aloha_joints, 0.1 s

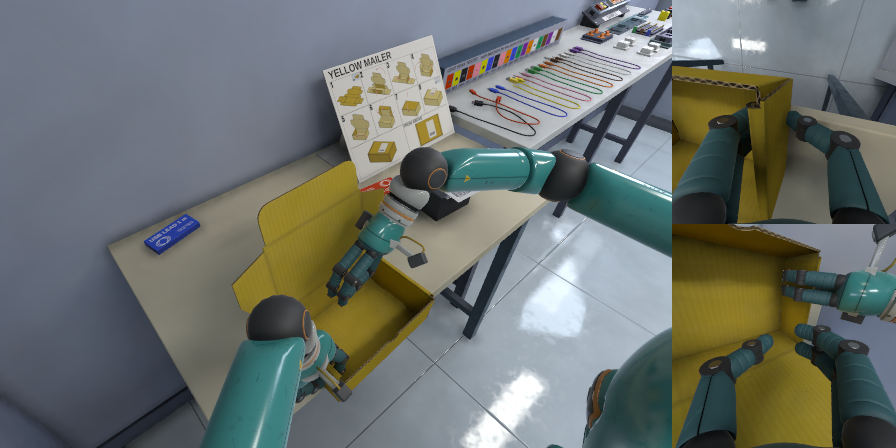R joints 116 28 -59 81 -84 65 151, 508 205 919, -3 66 -75, -24 73 64, 23, tips 0 -21 146, 12 20 146, -12 20 146. L joints 116 102 -89 120 -70 66 135, 447 295 824, 3 -27 -96, -11 96 -27, 3, tips 0 10 143, 12 -11 145, -12 -11 146. Torso joints 333. Base. Camera 201 453 1444, 58 -44 -68, -60 -80 0
[2.024, 1.785, -1.558, 2.089, -1.213, 1.150, 2.357, 0.03, 0.000, 0.010, 0.143, 0.012, -0.011, 0.145, -0.012, -0.011, 0.146, 2.021, 0.487, -1.030, 1.413, -1.471, 1.137, 2.643, 0.19, 0.000, -0.021, 0.146, 0.012, 0.020, 0.146, -0.012, 0.020, 0.146, 0.333, 0.000, 0.000, 0.000]

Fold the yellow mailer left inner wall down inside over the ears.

[2.019, 1.782, -1.562, 2.088, -1.214, 1.146, 2.356, 0.00, 0.000, -0.008, 0.133, 0.012, 0.008, 0.135, -0.012, 0.006, 0.138, 1.923, 0.448, -0.974, 1.406, -1.491, 0.949, 2.684, 0.19, 0.000, -0.021, 0.146, 0.012, 0.020, 0.147, -0.012, 0.020, 0.147, 0.333, 0.000, 0.000, 0.000]
